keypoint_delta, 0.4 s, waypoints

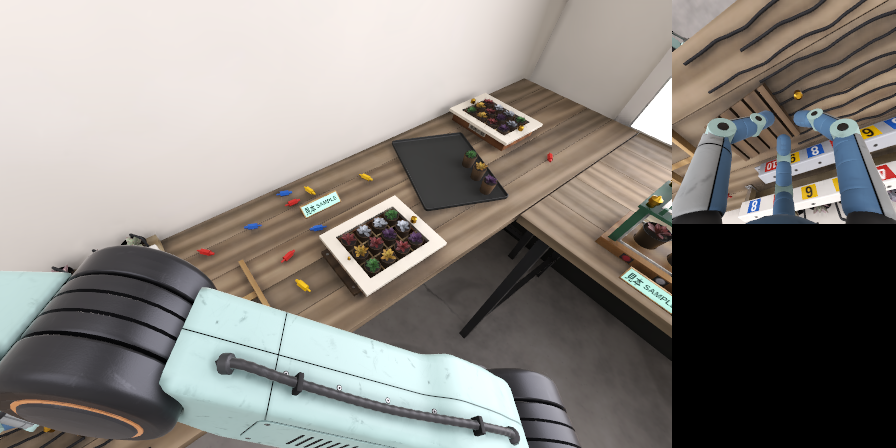R -475 565 82, 1 100 0, -92 1 40, 27, tips 0 -21 146, 19 11 146, -19 11 147. Base. Camera 657, 0 78 63, 100 0 0

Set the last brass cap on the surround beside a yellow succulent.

R479545488503500498494499500t500500500i500500500m500500500 B500500500
